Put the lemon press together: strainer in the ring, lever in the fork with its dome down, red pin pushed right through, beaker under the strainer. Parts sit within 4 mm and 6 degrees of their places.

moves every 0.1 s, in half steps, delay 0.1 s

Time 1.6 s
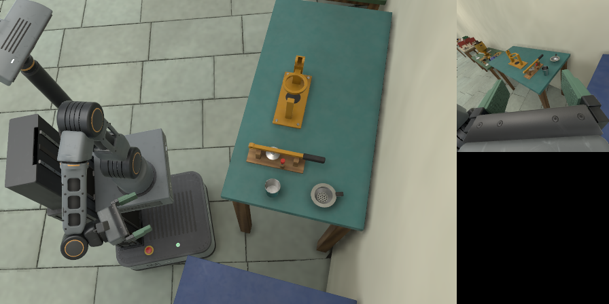C566 R416755318587515546546508411094e381714372

hold
B500500503
B500500511
B500500522
B500500533
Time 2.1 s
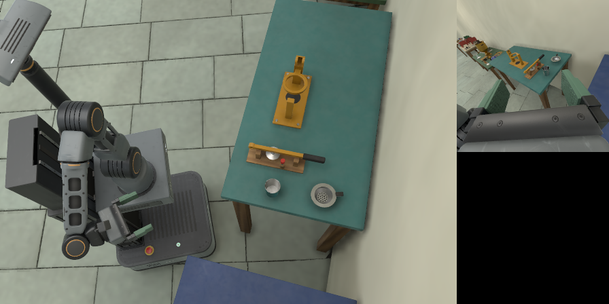C566 R417755319586515548548508412094e380714372

B500500542
B500500551
R500500502 B500500558
B500500564
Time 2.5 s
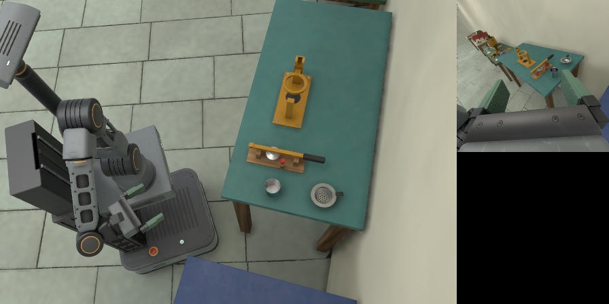C566 R424755327579515560559508420094e380714374

B500500570
B500500574
R502500500 B500500577
B500500578
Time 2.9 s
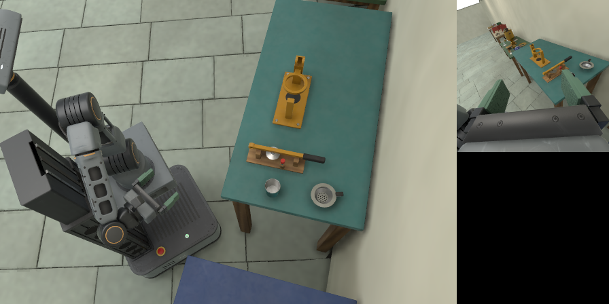C566 R432755341564515576575508435094e379714377

B500500578
B500500576
B500500572
B500500568
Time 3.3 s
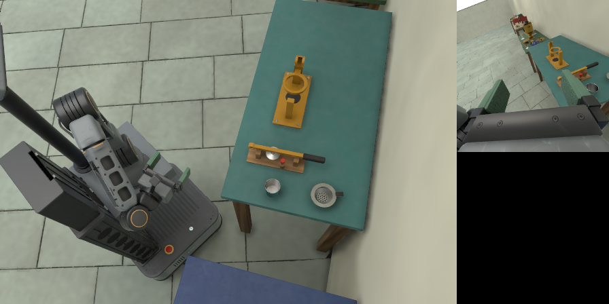C566 R436755357544515588589508454094e376714380

B500500561
B500500554
B500500545
B500500536
